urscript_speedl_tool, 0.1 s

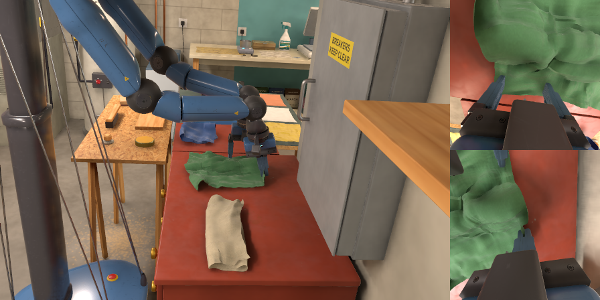R 161 576 1170, 24 97 10, 97 -24 3, 2. L 102 596 1310, 0 100 0, -100 0 -5, 82. Base. Camera 1530, 2 40 92, 100 -6 0

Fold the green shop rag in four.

speedl(in_tool([0.000, 0.000, 0.000, 0.00, 0.00, 0.00]), a=5) # right
rq_move(255) # right
speedl(in_tool([-0.009, 0.000, 0.000, 0.00, 0.00, 0.00]), a=5) # left
rq_move(33) # left
set_base([0.000, 0.000, 0.00])
